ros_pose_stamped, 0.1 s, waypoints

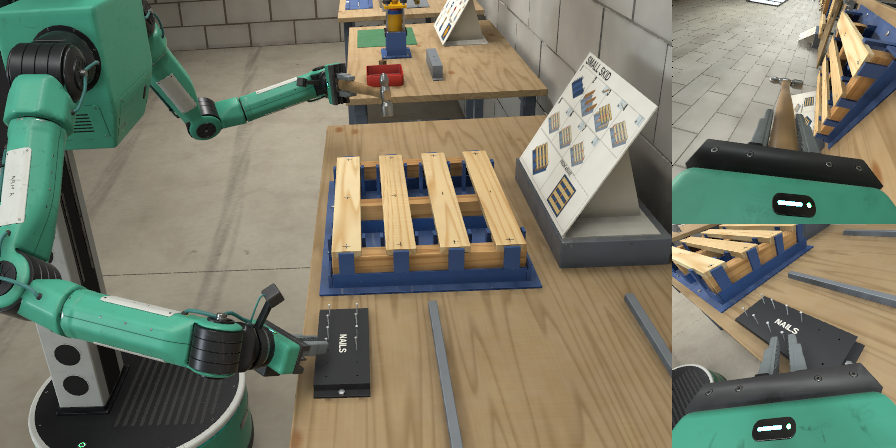R 548 -557 42, 63 63 -46, 71 -71 0, 14. L 611 370 215, 41 -90 16, 7 -15 -99, 32. Base. Camera 647 -1528 749, -5 89 -45, 100 2 -6
right_pose: {position: {x: 0.5479, y: -0.5569, z: 0.0416}, orientation: {x: -0.789, y: -0.328, z: -0.480, w: 0.197}}
right_gripper: {position: 0.0138}
left_pose: {position: {x: 0.6111, y: 0.3697, z: 0.2152}, orientation: {x: -0.137, y: 0.632, z: -0.745, w: 0.163}}
left_gripper: {position: 0.0319}
base: {forward: 0.0000, left: 0.0000, turn_left: 0.000}

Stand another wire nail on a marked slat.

right_pose: {position: {x: 0.5479, y: -0.5564, z: 0.0420}, orientation: {x: -0.789, y: -0.331, z: -0.479, w: 0.197}}
left_pose: {position: {x: 0.6113, y: 0.3711, z: 0.2161}, orientation: {x: -0.134, y: 0.627, z: -0.749, w: 0.164}}
left_gripper: {position: 0.0002}
base: {forward: -0.0002, left: 0.0002, turn_left: 0.000}
